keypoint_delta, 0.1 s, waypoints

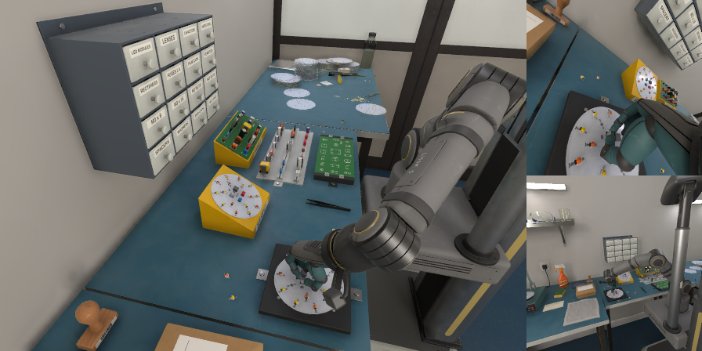R 79 464 324, 0 100 0, -66 0 75, 1, tips 15 27 91, 16 46 92, 6 36 57. Base. Camera 488, 1 58 82, 100 -1 0

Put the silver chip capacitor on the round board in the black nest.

R500508500497501503503501497t501503499i501497499m500500500 B500499500
